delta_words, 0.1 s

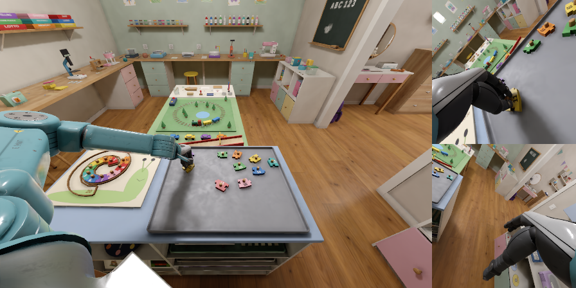R 521 177 -139, 0 100 0, 49 0 87, 96, tips 15 -12 123, 21 106 124, 4 106 125. L -133 495 436, 0 100 0, -17 0 -99, 3, tips 15 -37 124, 24 -56 126, 6 -55 125. Base. Head 29 41. Camera 529, 0 65 76, 100 0 0

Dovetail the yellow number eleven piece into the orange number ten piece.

R right 0 L left 8 up 22 away 2 ccw 2 close 3t501493498i499505499m500503499 B500500500
